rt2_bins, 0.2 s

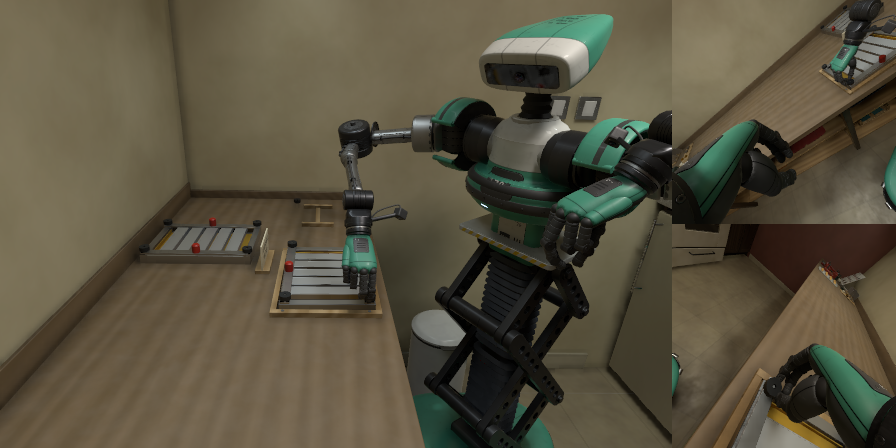R 433 -66 47, 1 1 -100, 48 88 2, 5, tips 12 34 123, 22 60 125, 5 46 120, -10 43 56, -22 42 51. L 329 309 284, -2 0 -100, -88 48 1, 16, tips 15 -31 125, 23 -61 126, 7 -62 126, -10 -40 66, -21 -39 59. Base. Camera 944 626 573, -49 -79 -38, -86 52 3

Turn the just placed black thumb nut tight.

0 128 128 127 128 129 132 241 120 117 131 130 138 131 128 130 129 128 128 128 128 128 128 128 128 128 128 128 128 213 128 128 128 128 128 128 128 128 128 128 128 128 128 128 128 128 128 128
